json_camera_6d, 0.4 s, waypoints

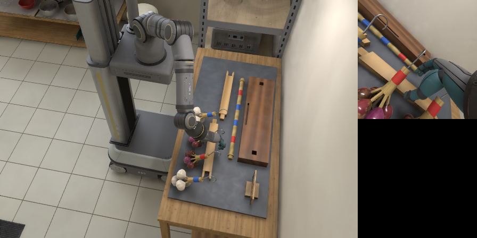R 133 103 1318, 2 49 87, 98 15 -11, 54, tips 13 6 105, 18 72 105, 4 73 105. Base. Camera 1219, 0 -57 -82
{"arm": {"position": [0.133, 0.103, 1.318], "rotation": [0.185, -0.859, 0.477, 0.982, 0.150, -0.111], "gripper": 0.054, "thumb": [0.013, 0.006, 0.105], "index": [0.018, 0.072, 0.105], "middle": [0.004, 0.073, 0.105]}, "base": [0.000, 0.000, 0.000]}

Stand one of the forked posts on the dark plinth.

{"arm": {"position": [0.132, 0.115, 1.335], "rotation": [0.186, -0.863, 0.469, 0.982, 0.151, -0.112], "gripper": 0.048, "thumb": [0.013, 0.012, 0.105], "index": [0.018, 0.068, 0.105], "middle": [0.004, 0.071, 0.105]}, "base": [0.001, 0.000, 0.000]}
